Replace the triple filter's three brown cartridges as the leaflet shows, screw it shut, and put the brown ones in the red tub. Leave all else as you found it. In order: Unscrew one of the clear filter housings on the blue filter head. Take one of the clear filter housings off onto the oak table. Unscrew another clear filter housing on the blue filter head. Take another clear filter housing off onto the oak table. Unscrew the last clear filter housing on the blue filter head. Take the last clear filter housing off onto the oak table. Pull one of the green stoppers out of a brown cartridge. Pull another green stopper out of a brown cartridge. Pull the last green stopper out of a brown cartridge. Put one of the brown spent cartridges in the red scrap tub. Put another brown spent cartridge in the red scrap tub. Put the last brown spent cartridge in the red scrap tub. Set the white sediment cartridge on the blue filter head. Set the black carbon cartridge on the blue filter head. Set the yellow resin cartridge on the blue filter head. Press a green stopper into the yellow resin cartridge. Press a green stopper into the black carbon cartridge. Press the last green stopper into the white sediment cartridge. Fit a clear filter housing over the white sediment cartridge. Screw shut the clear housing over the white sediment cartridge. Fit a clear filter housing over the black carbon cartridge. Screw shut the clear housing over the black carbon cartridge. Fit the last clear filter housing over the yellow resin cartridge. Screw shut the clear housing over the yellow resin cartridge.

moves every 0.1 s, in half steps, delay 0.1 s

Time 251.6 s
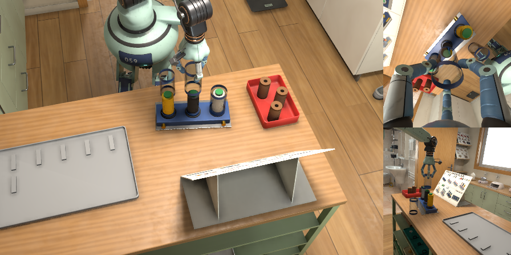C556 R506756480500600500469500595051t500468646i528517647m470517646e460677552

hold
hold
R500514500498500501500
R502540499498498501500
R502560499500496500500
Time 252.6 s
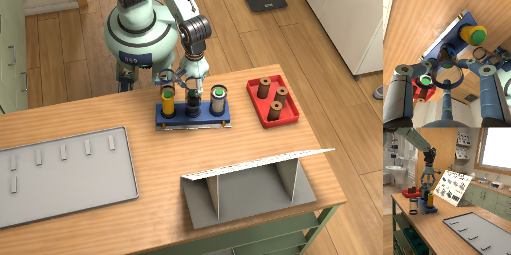C556 R506778480500600500465500594051t500468646i528517647m470517646e464681546

R500538500
R498526501
R500512500498506501500
R500504500498518501500
R500504500500550500500
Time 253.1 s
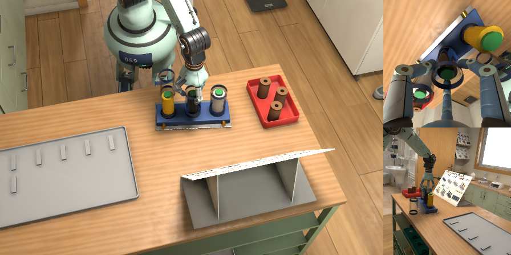C556 R506785480500600500467500594051t500468646i529517647m470517646e465682544

R500504500499588498500
R498504501499612498500
R498502501500618500500i468484483
R500502500500620500500
R500504500500620500500
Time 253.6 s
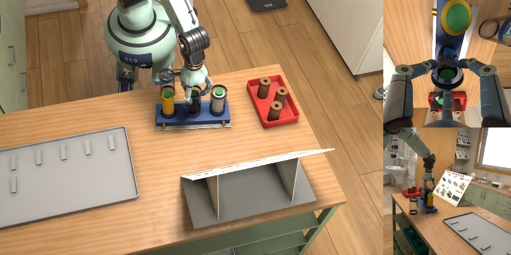C556 R506785480500600500552500585051t500468646i529517646m470518646e464682545

R501502502500620500500
R501502502500622500500
R500502500500622500500
R500502500500620500500
R502502499500620500500
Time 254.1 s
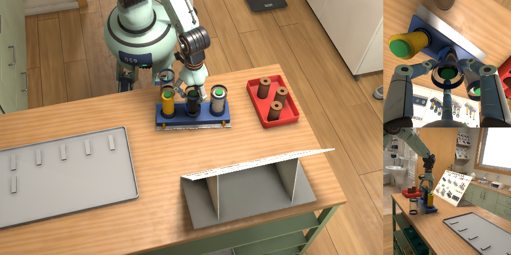C556 R506785480500600500600500490051t500468646i529517646m470518646e464682545

R502502499500620500500
R502502499499622498500
R502502499499620498500
R501502497500618500500
R501502497500620500500
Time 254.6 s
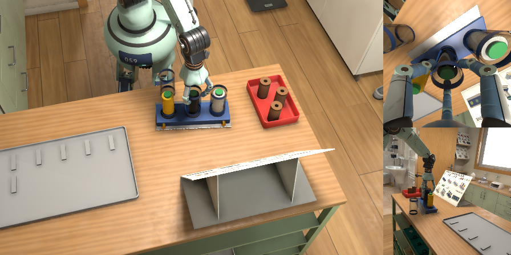C556 R506786480500600500535500406051t500468646i529517646m470517646e464682544

R501502497500620500500
R501502497500620500500
R501502497500620500500
R499502498498620501500
R499502498498620501500
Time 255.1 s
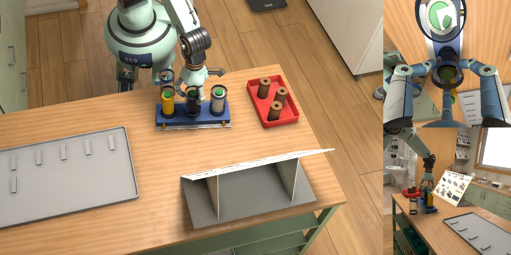C556 R506786480500600501431500427051t500468646i528517646m470517646e465682544

R499502498497622499500
R499502498499620498500
R499502498500620500500
R499502498500620500500
R497502499500618500500
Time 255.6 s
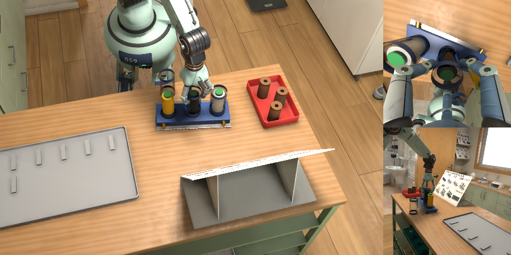C556 R506786480500600500405500531051t500468646i528517646m470517646e465682544

R497502499500588500500
R500502500498540501500
hold
hold
R499500498t500522491i470485485m530482485
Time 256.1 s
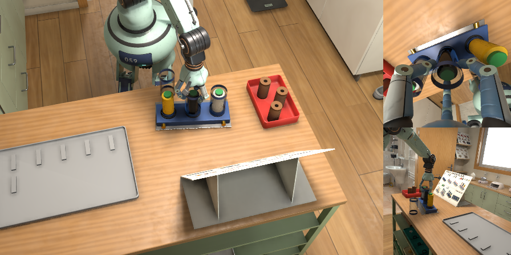C556 R506786480500600500432500573051t500468646i528517646m470517646e464682544

Rt500511497i484492495m516491495
R500496500500496500500t500499500i500500501m501500500
R500486500500488500500t500497500i502501500m499501500
R500480500500474500500t500496500i504502500m497502500
R500482500500436500500t500495500i505502499m497502500
R501492502501400502500i505502499m497502499
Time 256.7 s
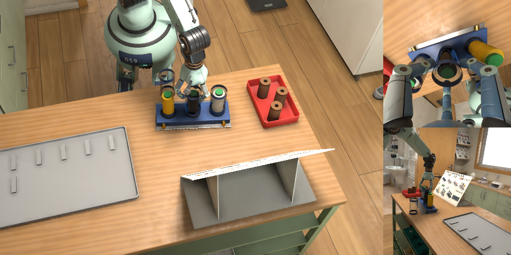C556 R506783480500600500421500562058t500464646i531519647m467519647e464681545

R501498502501384502500i503501500m499501500
R500500500500380500500
R500500500500380500500
R500500500500382500500
R500500500500382500500
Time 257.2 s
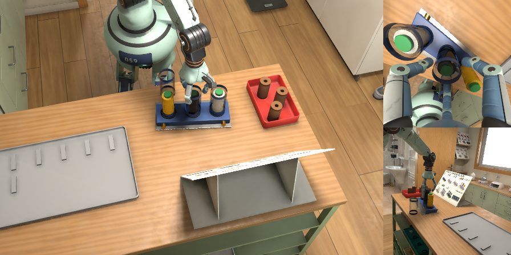C556 R506782480500600500409500458064t500461646i535521647m465520647e464681546

R500500500500384500500
R500500500501380502500
R500500500501382502500
R500502500503380501500
R500500500502382499500
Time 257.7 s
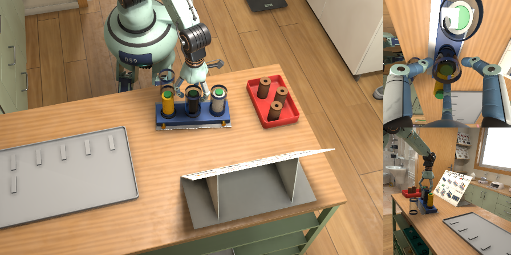C556 R506782480500600500497500400064t500461646i535520647m465520647e464681545

R500500500500382500500
R500500500500382500500
R500500500500382500500
R500500500500382500500
R500500500500380500500
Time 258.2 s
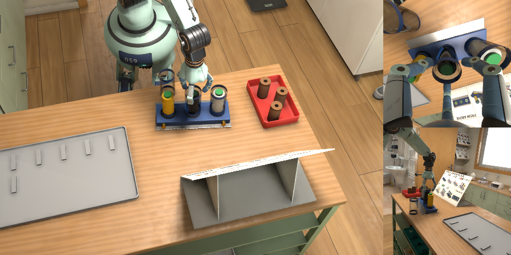C556 R506782480500600500589500454064t500461646i535520647m465520647e464681546

R500500500501382502500
R500500500501382502500
R500500500500382500500
R500500500500380500500
R500500500500380500500
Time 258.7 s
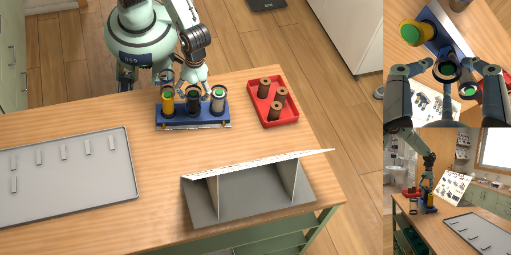C556 R506782480500600500580500559064t500461646i535520647m465520647e464681545

R500500500500382500500
R500500500500380500500
R500500500500380500500
R500500500500390500500
R500500500500430500500
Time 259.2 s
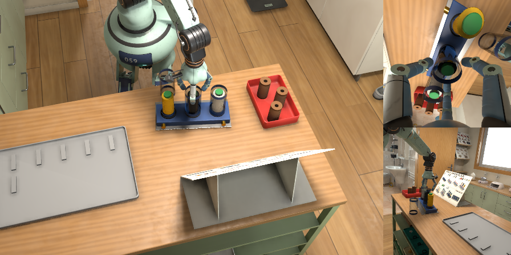C556 R506782480500600500483500599064t500461646i535520647m465520647e464681545

R500500500500474500500
hold
hold
R500500500500502500500t500505500i495497500m505497500
R500500500500506500500t500511500i490494500m510494500
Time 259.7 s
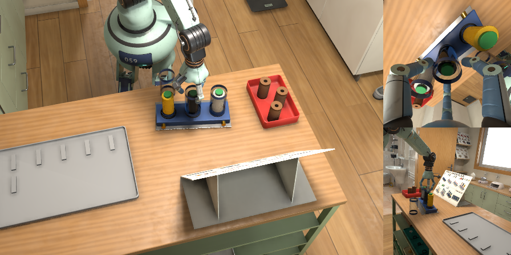C556 R506782480500600500463500593064t500461646i535520647m465520647e464681545

R500500500500514500500t500511500i490494500m510494500
R500500500498526501500t500505500i489493500m504498500
R500502500500562500500t500508497i488493496m511492496
R500502500500600500500t500518493i477487489m523485489
R500502500500618500500t500526488i468482481m532480482
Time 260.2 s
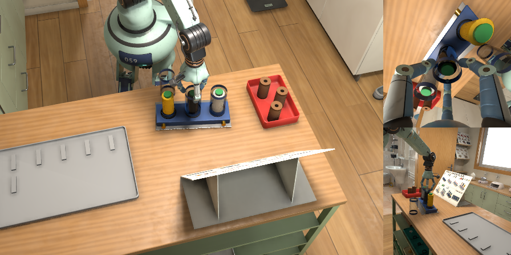C556 R506782480500600500498500600052t500466647i529517648m470518647e464681545

R500502500500618500500t500526489i469483483m531481483
R500500500499618498500
R500500500500618500500t500525490
R500500500500618500500
R502500499500620500500
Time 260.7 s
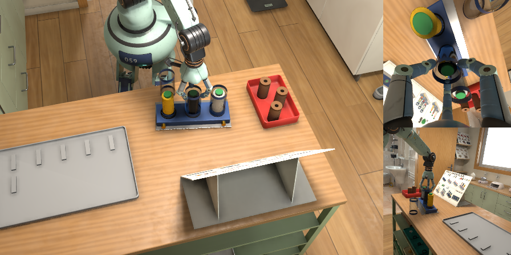C556 R506783480500600500589500547051t500467646i529517647m471517647e464681545

R500500500500620500500
R499500498500620500500
R499500498500618500500
R500500500500618500500
R500500500498620501500
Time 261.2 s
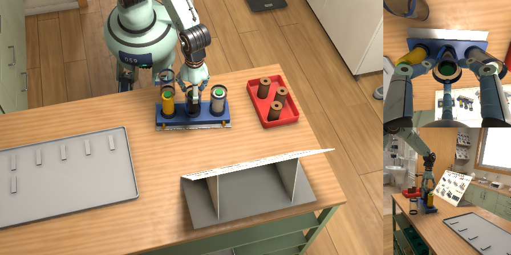C556 R506783480500600500581500441051t500467646i529516647m471518647e464681545

R499500498498620501500
R499500498499620498500
R499500498499618498500m530480484
R500500500500618500500
R500500500500618500500
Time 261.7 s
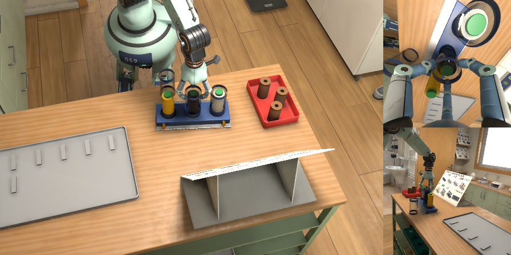C556 R506783480500600500482500402051t500467646i529516647m471517647e464682545

R500500500498618501500
R500500500498620501500
R500500500500618500500
R500500500499620498500
R500500500498620501500
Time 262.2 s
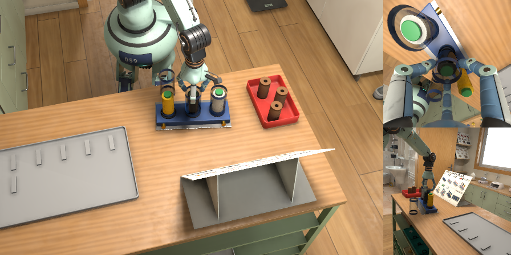C556 R506783480500600500404500474051t500467646i528517647m471517647e464681545

R500500500500618500500
R500500500500618500500
R500500500500610500500i469484484m530479484
R500500500500568500500
R500500500498526501500
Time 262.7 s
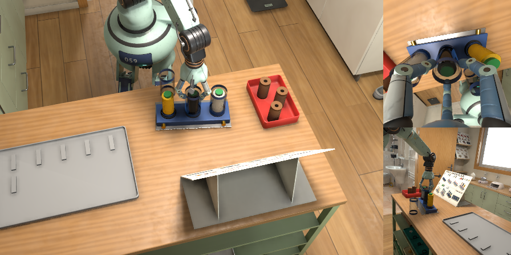C556 R506783480500600500429500570051t500467646i528517647m471517647e464682545

hold
R500500500500500500500
hold
Rt500519493i477487489m524484489
R500500500500498500500t500507498i492495497m509494497
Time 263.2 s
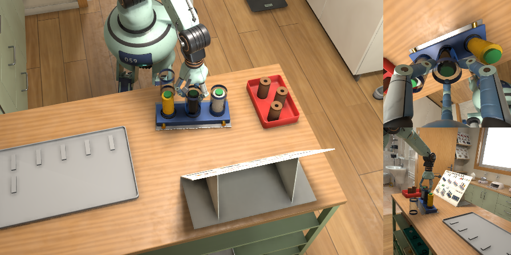C556 R506783480500600500432500573051t500467646i528517647m470517647e464681545

R500500500500496500500t500499500i501500500m499500500
R500500500500488500500t500497500i503501500m498502500
R500500500500472500500t500495500i504502500m496503500
R500500500500436500500t500494500i506503500m496503500
R501500502500402500500i505502500m497502500
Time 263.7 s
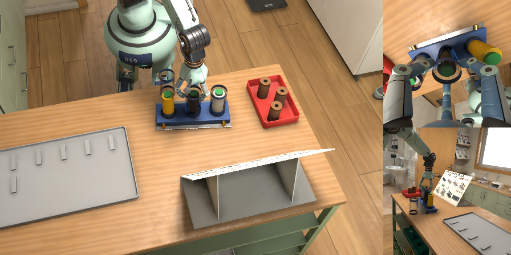C556 R506783480500600500421500561059t500462646i531519647m467519647e464681545

R501500502500384500500t500498500i503501500m499501500
R500500500500380500500
R500500500500382500500t500501500
R500500500500382500500
R500500500500382500500
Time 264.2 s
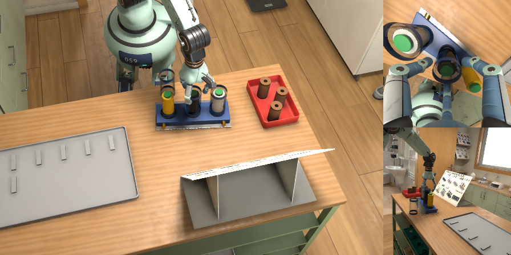C556 R506783480500600500409500459065t500460646i535520647m465520647e464681545

R500500500500380500500
R500500500500380500500
R500500500501380502500
R500500500501382502500
R502500499500382500500
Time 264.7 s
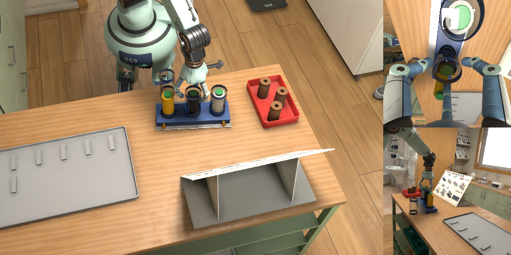C556 R506783480500600500497500400065t500460646i535520647m465520647e464681545

R499500498500382500500
R499500498500382500500
R500500500500382500500
R500500500501382502500
R500500500501380502500
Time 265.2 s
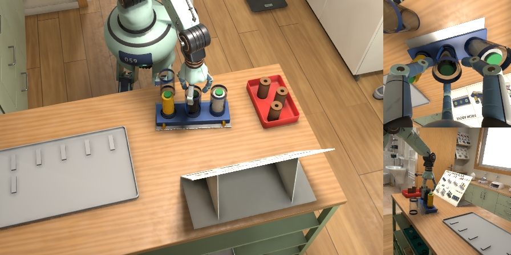C556 R506783480500600500588500453065t500460646i535520647m465520647e464681545

R500500500500380500500
R500500500500382500500
R500500500500380500500
R500500500501382502500
R500500500501382502500
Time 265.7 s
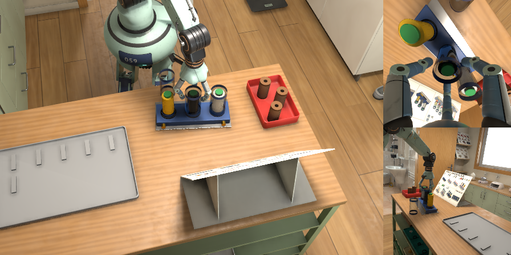C556 R506783480500600500580500560065t500460646i535520647m465520647e464681545

R500500500500382500500
R500500500500382500500
R500500500500382500500
R500500500500388500500
R500500500500430500500
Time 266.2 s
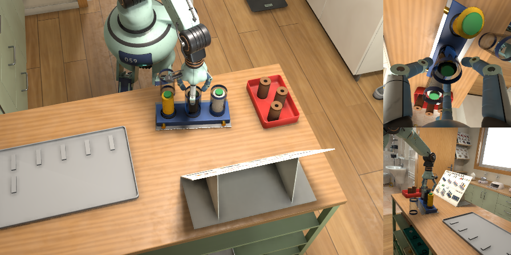C556 R506783480500600500483500599065t500460646i535520647m465520647e464681545

R500500500500474500500
hold
hold
R500500500500502500500t500506500i495497500m506497500
R500500500500504500500t500512500i489494500m511494500
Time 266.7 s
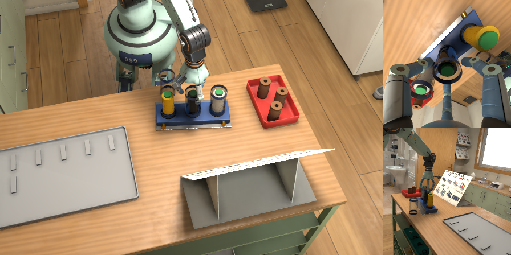C556 R506783480500600500463500593065t500460646i535520647m465520647e464681545

R500500500500512500500t500512500i489494500m511494500
R500500500500528500500t500505501i489493500m501499500
R500502500500564500500t500508497i488493495m512492495
R500502500500600500500t500518492i477487488m524485488
R501502502500616500500t500526488i468482481m533480481
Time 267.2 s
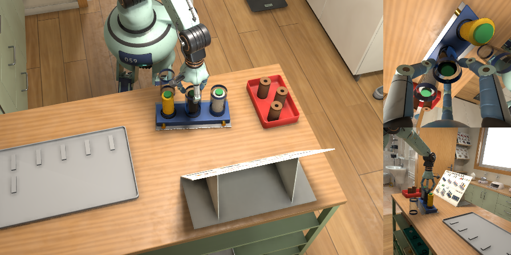C556 R506783480500600500498500600052t500466647i529517648m470518647e464682545

R500500500500618500500m532480483
R500500500500620500500i469484484m530480484
R500500500500618500500
R500500500499618498500
R500500500499620498500
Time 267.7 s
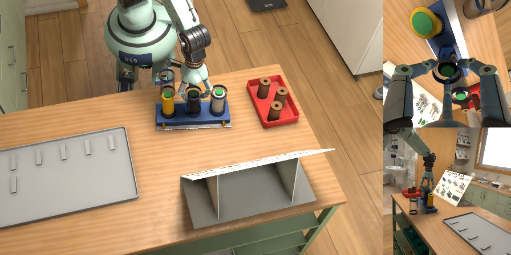C556 R506783480500600500589500547051t500467646i529516646m471518646e464681545

R500500500500620500500
R502500499500620500500
R502498499500620500500
R500498500500618500500
R500500500499620498500
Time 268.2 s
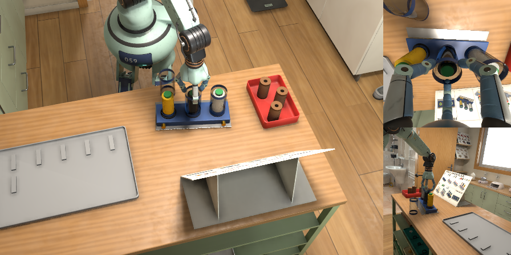C556 R506783480500600500581500441051t500467646i529516646m471518646e464682545

R500500500499620498500
R500498500500618500500
R500500500500620500500
R500500500498618501500
R500498500500620500500
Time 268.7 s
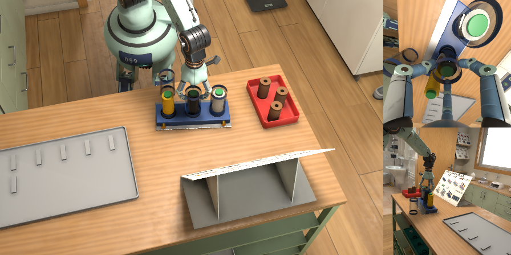C556 R506783480500600500482500402051t500467646i529516646m471518646e464682545

R500500500500618500500
R500500500500622500500
R500498500498620501500
R500498500498620501500i469484484m530479484
R500500500500618500500
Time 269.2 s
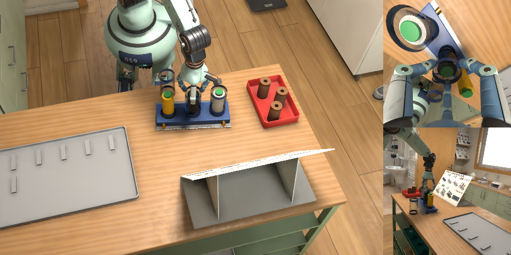C556 R506783480500600500404500474051t500467646i529517646m471518646e464682545

R498500501499618498500
R498498501498618501500
R501498502500610500500
R501500502500570500500
R500498500500526500500
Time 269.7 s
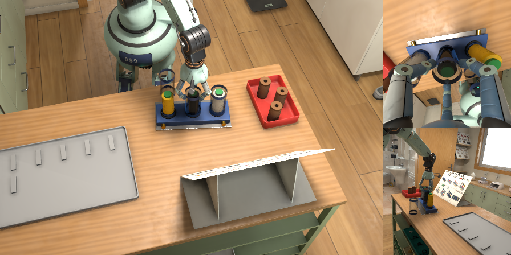C556 R506784480500600500428500570051t500467646i528517646m471517646e464682545

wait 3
R501498502
hold
hold
Rt500513496i483491494m516489494
R501496502500496500500t500499500i499500500m501500500
R501496502500488500500t500498500i502501500m498501500
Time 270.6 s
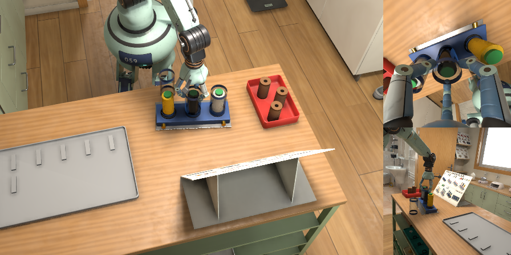C556 R506783480500600500432500573051t500467646i529517647m470517647e464682545

R501498502500474500500t500496500i503502500m497502500
R501498502500442500500t500495500i505503500m496503500
R500500500500410500500t500495500i505502500
R500500500500394500500t500497500i503501500m498501500
R500500500500392500500t500499500
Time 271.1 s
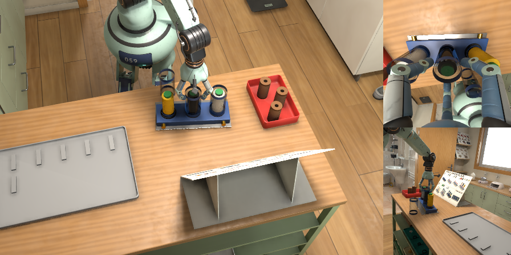C556 R506783480500600500404500528064t500460647i534520647m466520647e464681545

R500500500500394500500
R500502500500390500500
R500502500500392500500
R500500500500394500500
R500500500500392500500
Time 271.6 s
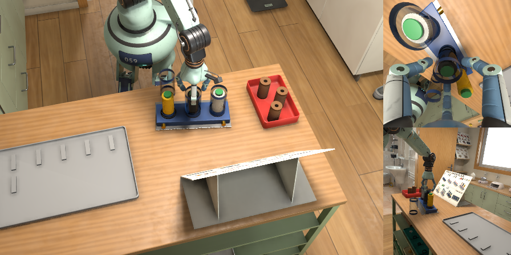C556 R506783480500600500425500434064t500460647i535520647m466520647e464681545

R500500500501390502500
R500500500501392502500
R499500498500398500500
R499500498500438500500
R500500500500476500500
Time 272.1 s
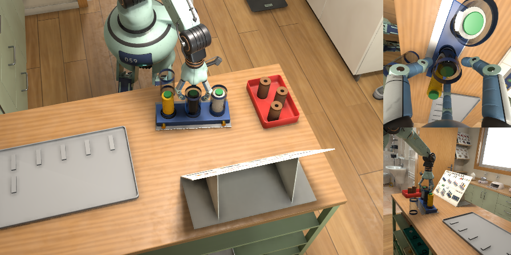C556 R506783480500600500511500401064t500460647i535520647m466520647e464681545

hold
hold
hold
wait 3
R500502500
hold
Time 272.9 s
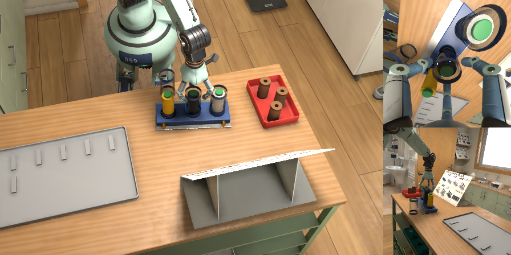C556 R506783480500600500516500401064t500460647i535520647m466520647e464682545

hold
hold
R500500500500502500500t500512500i489494500m511494500
R499498498500506500500
R497498499500512500500t500512500i489493500m511494500
R500500500500524500500t500505499i494496498m506496498
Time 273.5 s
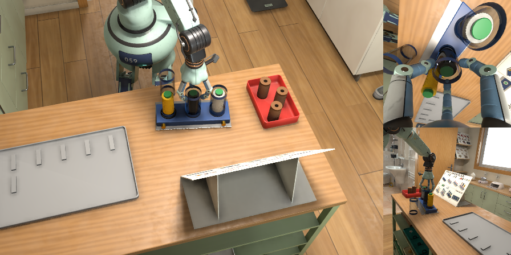C556 R506783480500600500511500401053t500466648i530517648m471518648e464681545

R500502500500558500500t500515495i481490492m517488492
R500502500500592500500t500524490i470484484m528482484
R500500500500608500500t500527488i467482482m532480482
R500500500500608500500
R500500500498610501500m531480483
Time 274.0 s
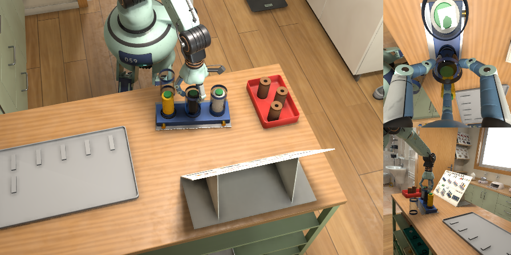C556 R506784480500600500436500423051t500467647i529517647m472517647e464682545

R500498500498604501500
R500498500499576498500
R500498500499548498500
R500498500500534500500
R500498500500532500500
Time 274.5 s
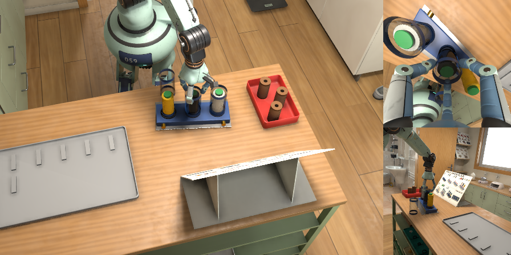C556 R506784480500600500403500477051t500467647i529517647m472518647e464682545

R500498500500532500500
R500498500500534500500
R499498498500534500500
R499498498500532500500m529478483
R500498500500524500500i466485482m528476483
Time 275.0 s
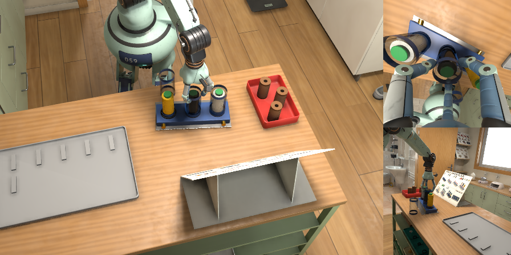C556 R506784480500600500400500506051t500467647i531514647m474520647e464682545

R499498498500516500500
R500500500500500500500i464487482m526475483
hold
hold
Ri465487482m526474483
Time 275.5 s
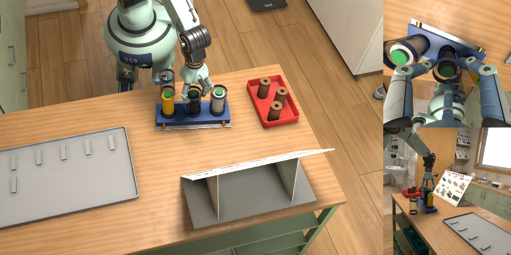C556 R506784480500600500400500509053t500466647i531515647m473520647e464682545

hold
Rt500523491i469486485m527478485
Rt500511496i484495495m512489495
Rt500499500i500500501m500501500
R500498500t500498500i502501500m498501500
R500496500t500496500i503502500m496502500
R500480500500496500500t500491500i507506499m490503500
R498458501500486500500t500491500i506507499m490502500
R491456511500456500500t500495500i504505500m493501500
R479470526500422500500i501502500m498499500
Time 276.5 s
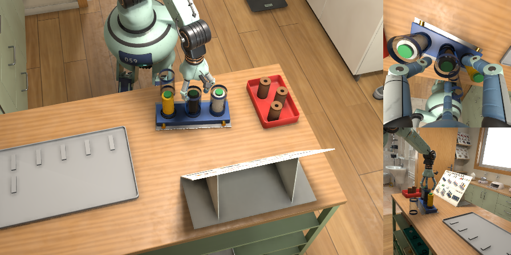C556 R506777481500600500400500493072t500456647i538522647m463523647e462680548

R470486536500404500500t500501500i499500500
R465496539500396500500
R465504539500396500500
R467506539501398502500
R467508539501398502500
